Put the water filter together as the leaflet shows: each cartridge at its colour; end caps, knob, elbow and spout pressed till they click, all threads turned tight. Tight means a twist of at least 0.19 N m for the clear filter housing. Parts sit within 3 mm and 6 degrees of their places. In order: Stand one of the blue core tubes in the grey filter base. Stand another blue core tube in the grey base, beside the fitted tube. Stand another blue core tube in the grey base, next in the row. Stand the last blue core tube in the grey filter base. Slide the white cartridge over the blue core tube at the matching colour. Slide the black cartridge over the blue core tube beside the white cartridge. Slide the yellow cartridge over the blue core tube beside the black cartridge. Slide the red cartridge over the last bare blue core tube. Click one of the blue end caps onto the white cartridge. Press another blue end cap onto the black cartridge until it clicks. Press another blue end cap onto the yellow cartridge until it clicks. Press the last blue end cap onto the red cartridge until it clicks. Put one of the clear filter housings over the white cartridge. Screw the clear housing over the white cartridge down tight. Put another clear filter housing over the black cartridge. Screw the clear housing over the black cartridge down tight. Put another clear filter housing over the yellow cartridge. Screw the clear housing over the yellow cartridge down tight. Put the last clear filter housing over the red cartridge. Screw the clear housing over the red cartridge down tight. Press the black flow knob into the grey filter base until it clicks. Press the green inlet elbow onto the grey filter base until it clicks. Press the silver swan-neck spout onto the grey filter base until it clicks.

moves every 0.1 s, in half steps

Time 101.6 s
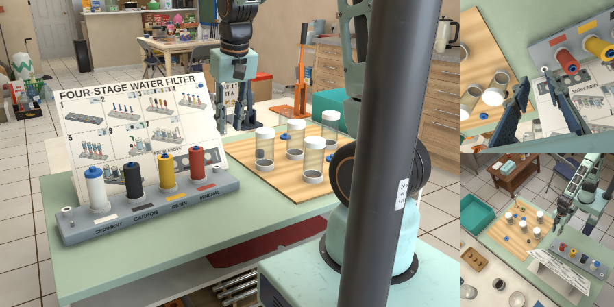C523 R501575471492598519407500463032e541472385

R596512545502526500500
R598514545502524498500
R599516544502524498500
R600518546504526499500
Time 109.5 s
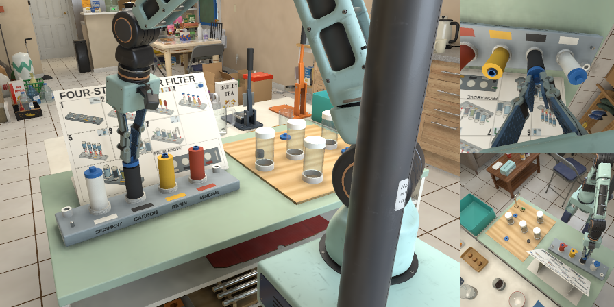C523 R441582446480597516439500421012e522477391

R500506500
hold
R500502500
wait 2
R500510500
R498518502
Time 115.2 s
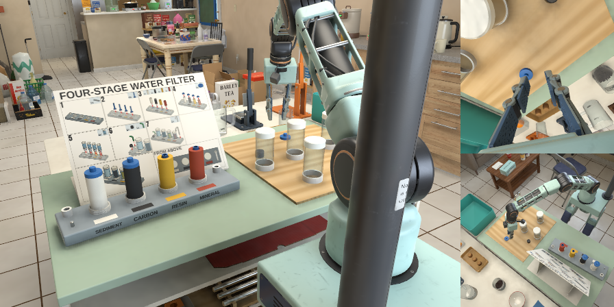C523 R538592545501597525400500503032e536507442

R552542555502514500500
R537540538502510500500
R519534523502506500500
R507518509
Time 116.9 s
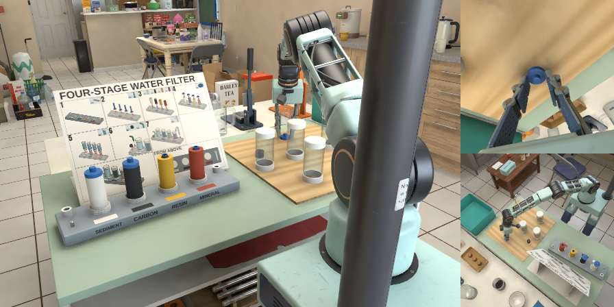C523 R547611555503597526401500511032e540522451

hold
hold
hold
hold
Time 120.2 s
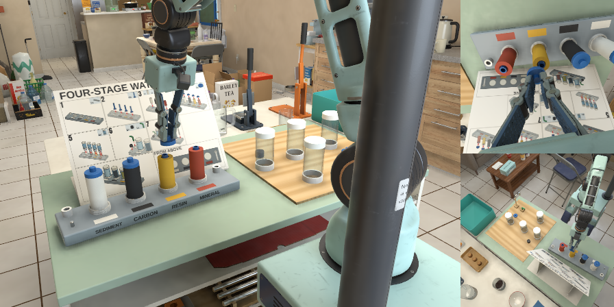C523 R460576459484597520424502435012e530474388

R490516488500496502500
R497508495
hold
hold
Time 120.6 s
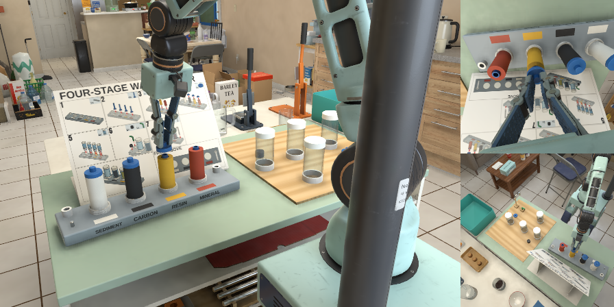C523 R458578457483596520426501433012e529475389

hold
R502508502
R502518502498500500500
R500518500
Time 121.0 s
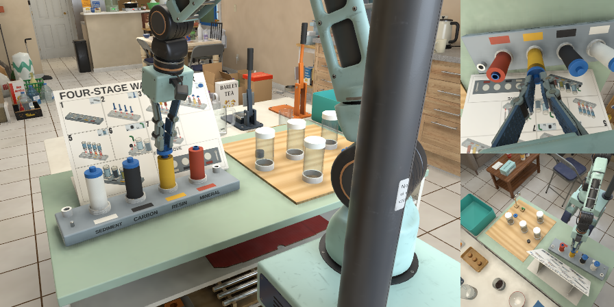C523 R459580457483597520426501433012e529475389

R500514500
R500510500
R500508500
R500504500
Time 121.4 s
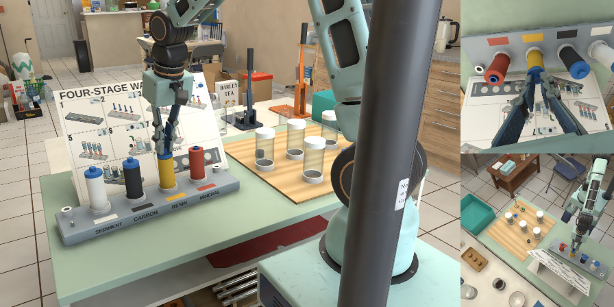C523 R459582457483597519426500433012e528475390

hold
hold
R500510502
R500518502
R500524502
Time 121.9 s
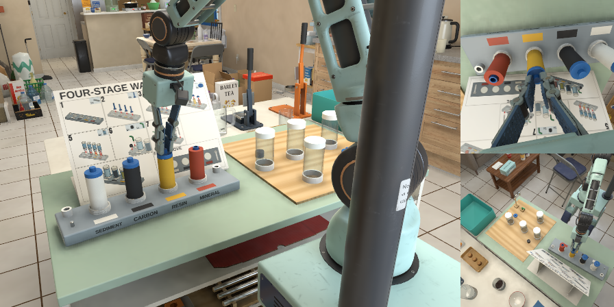C523 R459583457483596520426500433012e528475390

R498528502
R499530504
R499534504
R500534502
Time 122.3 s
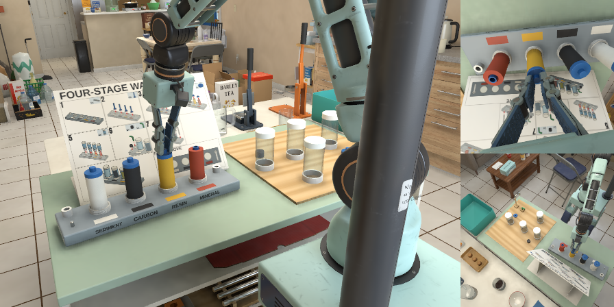C523 R458583457482596520426500433012e527475391

hold
hold
R500522500
R502512500
R502504500
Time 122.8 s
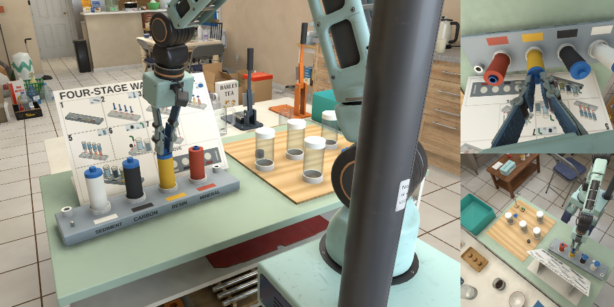C523 R458583457482596520426500433012e528475390

R502498500
R500490500
R500484500
R500486500
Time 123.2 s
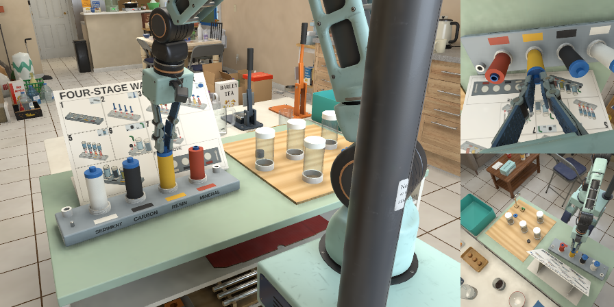C523 R459581457483597519426500433012e528475390

hold
hold
hold
R500510498
R500518498500500500517
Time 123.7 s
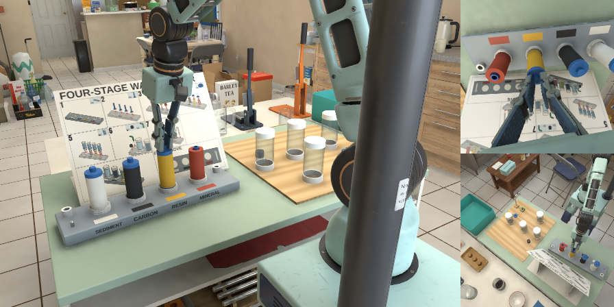C523 R459581457483597519426500433012e528475390

hold
hold
hold
hold
hold
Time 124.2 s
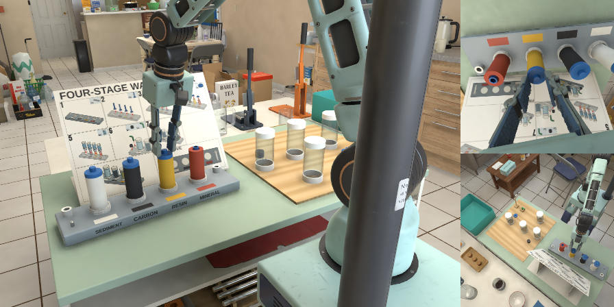C523 R459583457483597519426500433030e528475390

hold
R514480504500504500500
R532464513500508500500
R559462527500512500500
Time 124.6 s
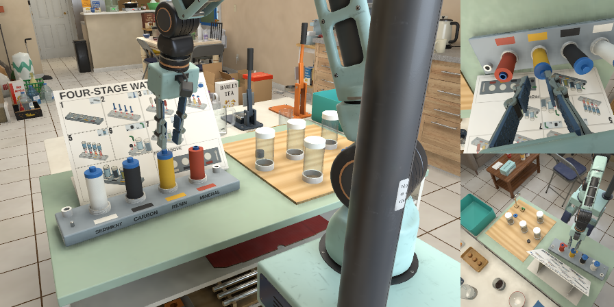C523 R464578459484597520423500436030e530474389

R579470538500516500500
R591480542500520500500
R597488543500522500500
R593494543500520500500
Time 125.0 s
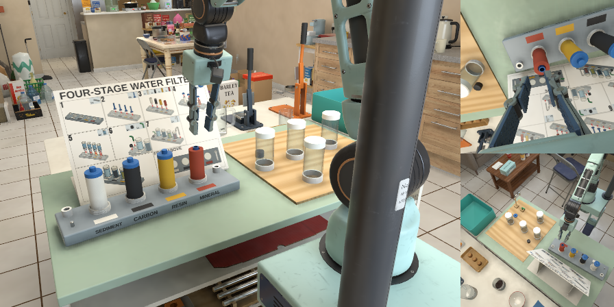C523 R483574468486597522414500449030e538472386

R596498545500522498503
R596498545500522498503
R595502543500520500500
R595504543500520500500
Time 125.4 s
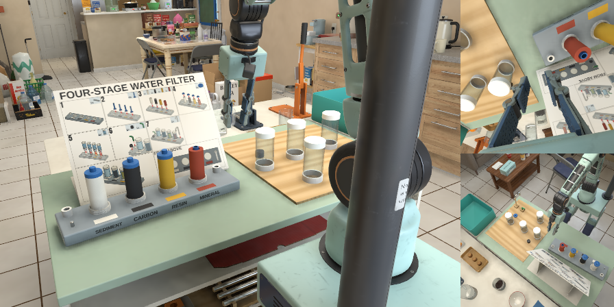C523 R502573477489597524408499461033e542472386

R593506543500522498500
R594508545500522498500
R592508545500520498500
R595510543500522498500
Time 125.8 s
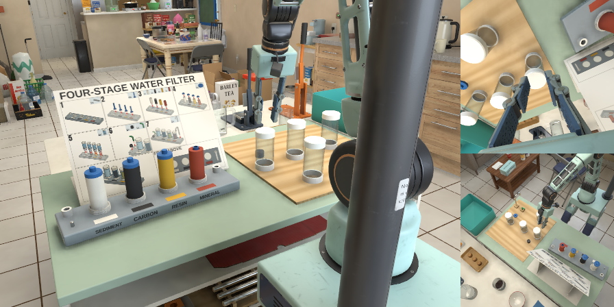C523 R523575487494597525403500476033e543473390

R595512543500522500500
R594512545500520500500e495510534
R596514545502520498500
R591516542502520498500
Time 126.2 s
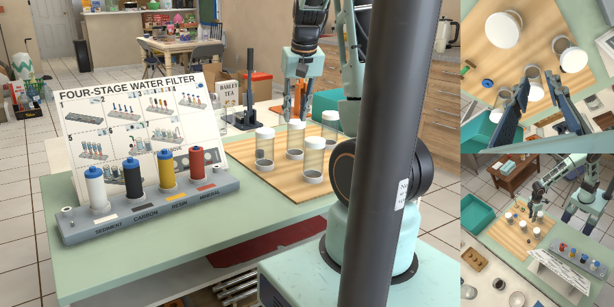C523 R546578497498597525400500494033e542475398

R595518541500522498500
R595520543500522500500
R592522545502522500500
R595524543502522498500
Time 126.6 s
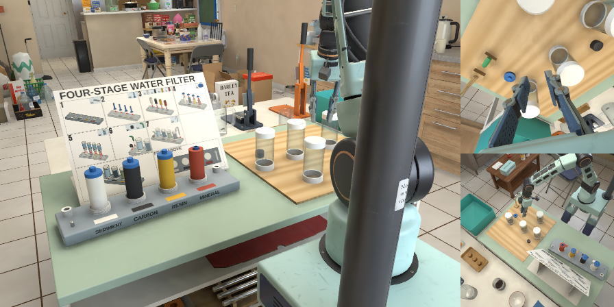C523 R567583507502597525401500511033e544479410

R591526540500520498500
R589532542502518498500
R587540542502518500500
R568552531502516500500
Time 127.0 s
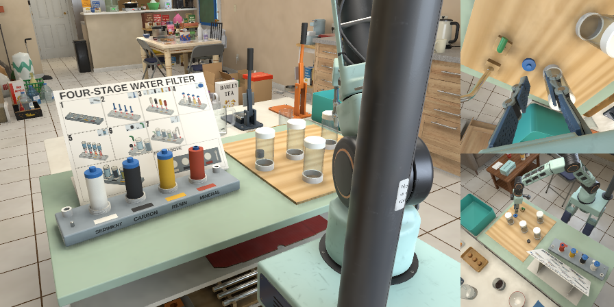C523 R586591516506597524403500525033e549487423

R547560521502512498500
R523554512
R506542503
R498524500
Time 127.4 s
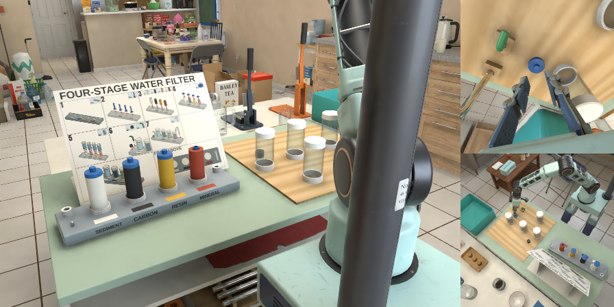C523 R591602518507597525404500529033e552493430

hold
R498500500
hold
R500502500
R498514500
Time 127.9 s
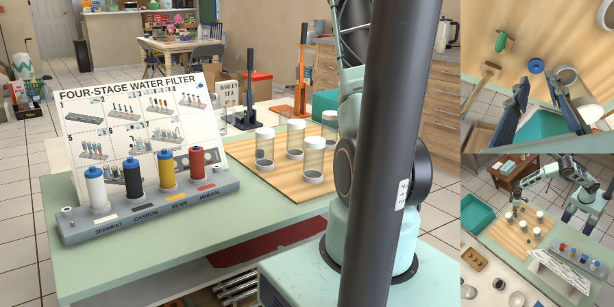C523 R591602518508597525404500528033e552493430

R498528498
R498534498
R500530500
R500524500
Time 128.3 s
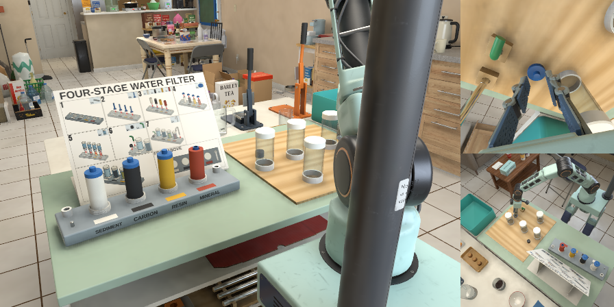C523 R590608518508597525404500528033e552495433

R500518500
hold
R500502500
hold
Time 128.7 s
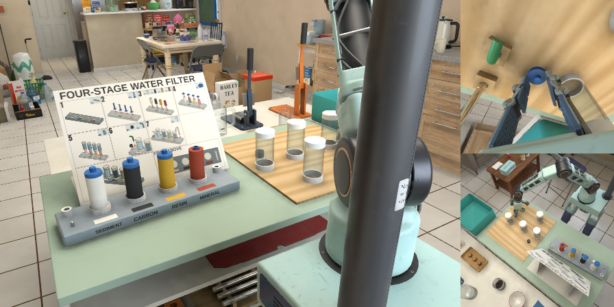C523 R590611518508597525404500528033e552496434

R500500500500500500467
hold
hold
hold
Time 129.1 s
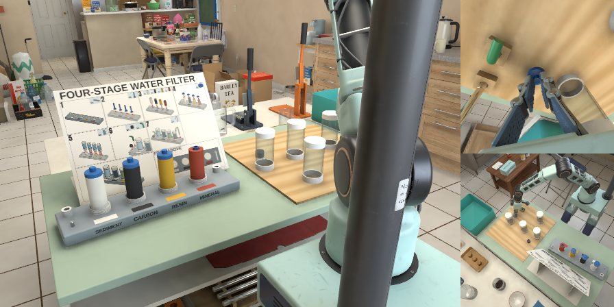C523 R590611518508597525404500528013e552496434

hold
hold
hold
hold
R498474500
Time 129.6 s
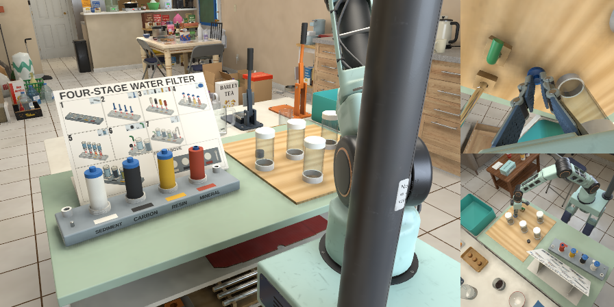C523 R590610518507597525404500528012e552496434

R493446495500498500500
R478424483498494500500
R464416470498488500500
R446422459500484500500
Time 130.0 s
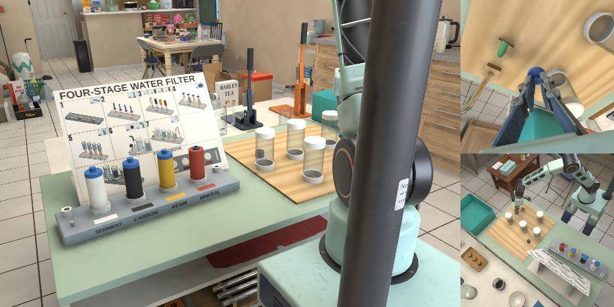C523 R584593513506596526402500522012e550488424

R433434449500482500500
R426448444498478500500
R420456441498476502500
R418466443498476502500
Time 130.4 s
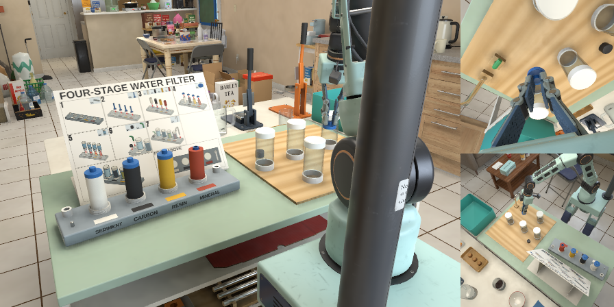C523 R568582500502596527400500506012e547478407

R412470444498476500500
R407474445498476500500
R407480447498476502500
R405484449498474502500
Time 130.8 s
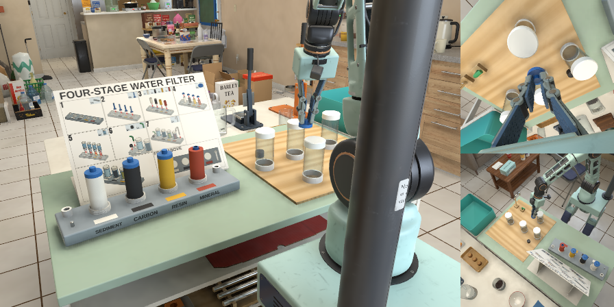C523 R547577488497596526401500487012e546473392

R402486453498474500500
R401490456498474500500
R397492460498474502500
R396494464500474502500
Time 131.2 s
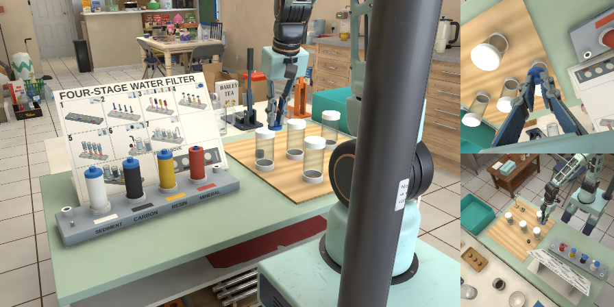C523 R525575479492597524405501468012e547471384

R398498468500474502500
R393498469500474502500
R393500473500474500500
R393504475500474500500
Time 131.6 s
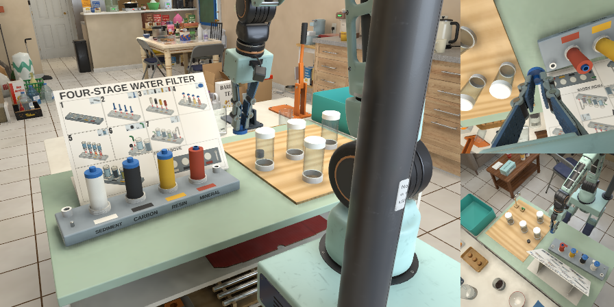C523 R502575472488597523414501450012e544471383

R394506478500476502500
R400508481500476502500
R413510485500478502500
R435512490500484502500
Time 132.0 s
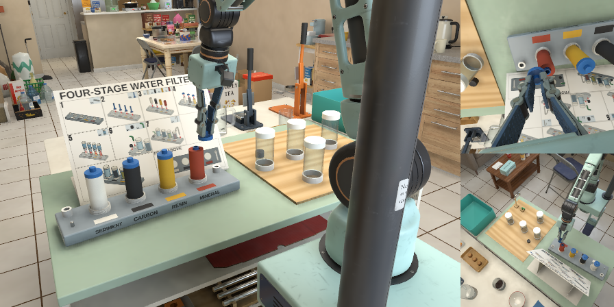C523 R481577468484597520423501436012e538473388

R458512494500490502500
R478508497
R490504498
hold
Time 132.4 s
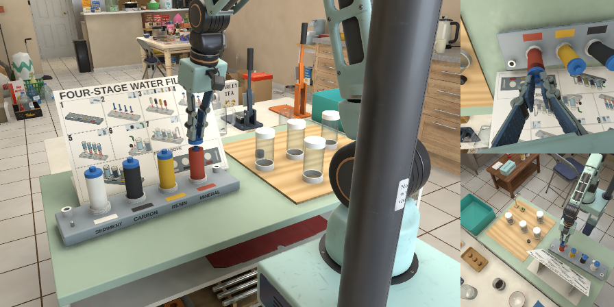C523 R477578468483597519425500434012e535474390

hold
hold
R502508500500498500500
R502518502
R500518502
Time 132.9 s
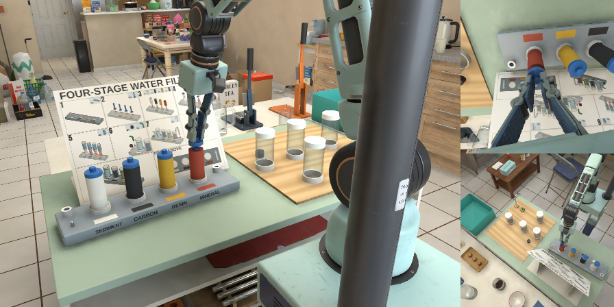C523 R477580468483597519426500433012e535474390

R500514500502500500500
R500510500
R500508500
R500506500
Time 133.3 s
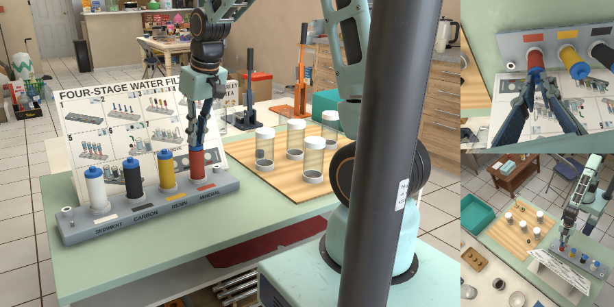C523 R477583468483596520426501433012e534474391

hold
hold
R500510500
R500518502
R500524502500498500500
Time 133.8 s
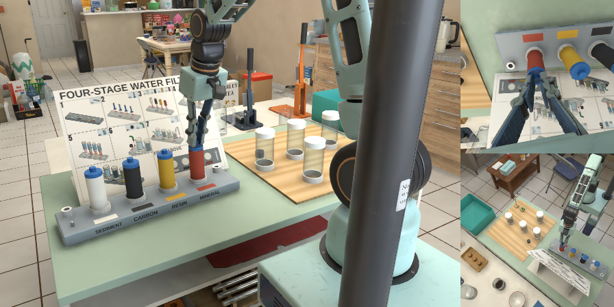C523 R477583468482596520426501433012e534474391

R500528500
R500530500498500498500
R500534502
hold
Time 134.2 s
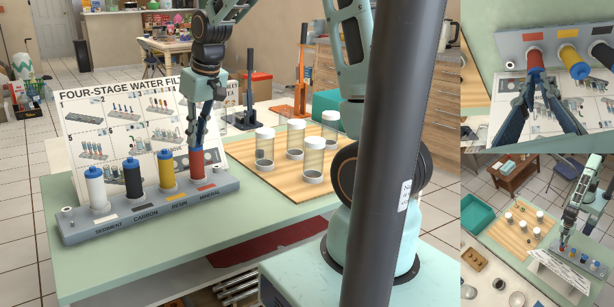C523 R477583468481596522426501432012e534474391

hold
R502522500
R502512498
R502504498
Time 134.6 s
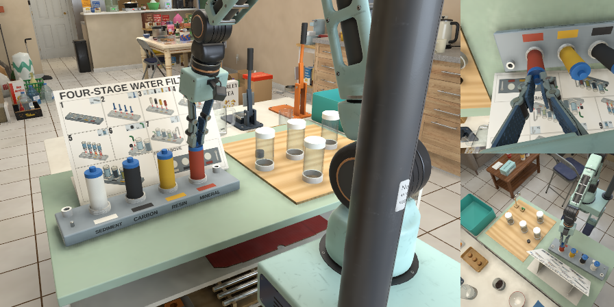C523 R477583468482596521426501433012e535474391

R502498498
R502490500
R500484500
R500486500
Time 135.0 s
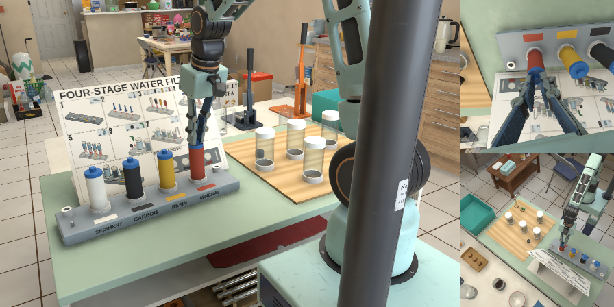C523 R477581468482596520426501433012e535474390

R500494500
hold
hold
R500508500
R500516500500500500517
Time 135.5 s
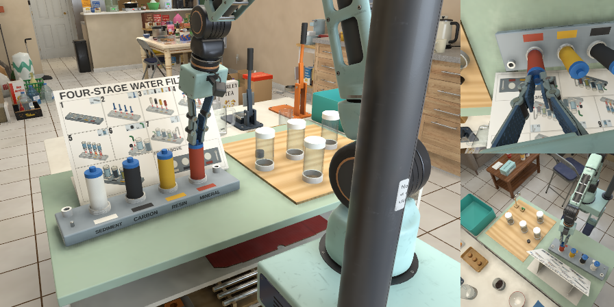C523 R477582468482596520426501432013e535474390

R500512500
hold
hold
hold
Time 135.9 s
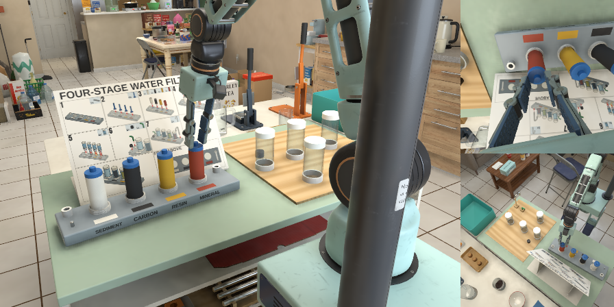C523 R477583468482596520426501432030e535474391

R513482508498500498500
R531464519497500495518
R559466537493500495500
R579478551489500492539
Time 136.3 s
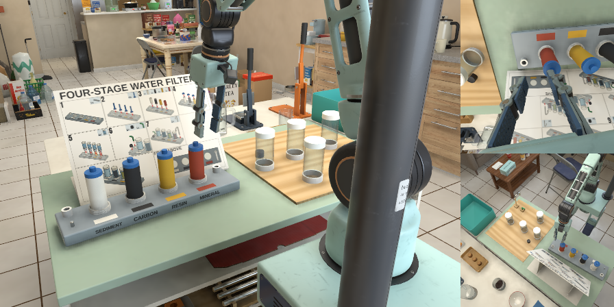C523 R484577472485597517426501432040e536474391

R590490558487498490500
R592500559488498488527e489514545
R596506559488500488500
R588512556489498490500
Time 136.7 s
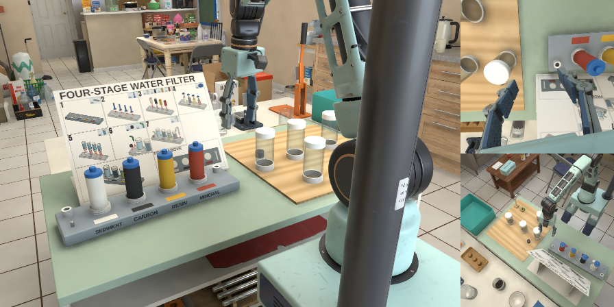C523 R507576487494600506427500432079e535477401

R585516554491498491500
R578520548491500491500
R555524535493500491500
R535522522
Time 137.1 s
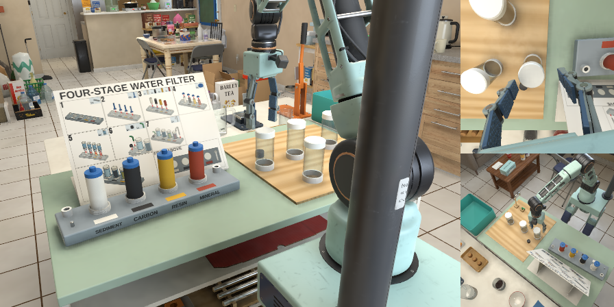C523 R521580495499600500428499431079e535482413

R517512511500500498500
hold
R500500500
hold
